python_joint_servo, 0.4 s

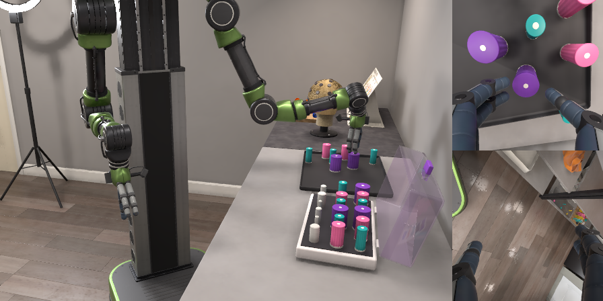R joints 0 -27 125 0 -108 0, 335 -219 32, 49 0 -87, 87 0 49, 126, tips 0 -75 146, 12 74 147, -12 74 147. L joints 61 18 88 -35 -86 -121, 275 713 92, -1 0 -100, -56 83 0, 50, tips 0 34 145, 12 -33 147, -12 -33 146. Torso joints 622. Base. Camera 1506 -439 636, -85 40 -33, 43 90 0
right.servo_j([-0.003, -0.480, 2.182, 0.005, -1.882, 0.007])
right.gripper.move(0.126)
right.move_thumb(0.000, -0.075, 0.146)
right.move_index(0.012, 0.074, 0.147)
right.move_middle(-0.012, 0.074, 0.147)
left.servo_j([1.073, 0.316, 1.530, -0.616, -1.496, -2.110])
left.gripper.move(0.050)
left.move_thumb(0.000, 0.034, 0.145)
left.move_index(0.012, -0.033, 0.147)
left.move_middle(-0.012, -0.033, 0.146)
torso.move(0.622)
base.move(0.000, 0.000, 0.000)

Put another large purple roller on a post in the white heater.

left.servo_j([1.069, 0.314, 1.531, -0.617, -1.497, -2.107])
left.move_thumb(0.000, 0.033, 0.145)
